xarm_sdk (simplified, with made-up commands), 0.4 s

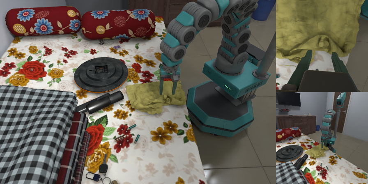R 576 91 75, 0 0 -100, -88 47 0, 46. Camera 1035 641 771, -35 -62 -70, -87 49 -1
arm.set_servo_cartesian([576.4, 91.2, 75.0, -179.8, -0.1, -117.9])
arm.set_gripper_position(483)

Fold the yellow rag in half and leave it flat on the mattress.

arm.set_servo_cartesian([578.4, 95.9, 80.9, -180.1, -0.1, -117.9])
arm.set_gripper_position(633)
